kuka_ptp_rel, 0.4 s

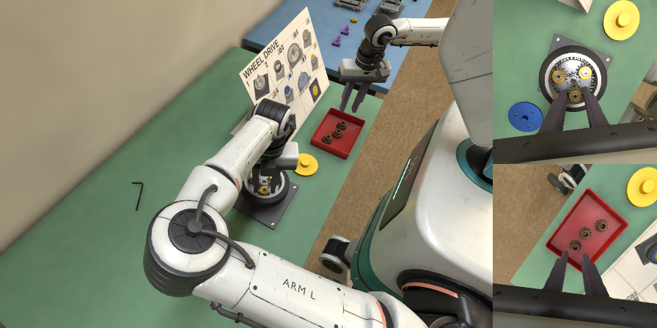R joints 78 87 -74 127 -89 93 -83, 329 -376 94, 0 0 -100, 84 54 0, 28. L joints 107 17 -107 104 -76 75 25, 396 29 92, 0 0 -100, -85 -53 0, 33. Torso joints 335. Base. Camera 229 361 730, 32 -47 -82, -83 -56 0

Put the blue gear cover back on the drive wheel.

R: PTP_REL {A1 0.02, A2 -0.07, A3 0.02, A4 0.01, A5 0.00, A6 0.06, A7 0.08}
L: PTP_REL {A1 1.62, A2 5.70, A3 1.01, A4 -0.48, A5 1.63, A6 3.08, A7 -5.95}
L: GRIP(45.8)
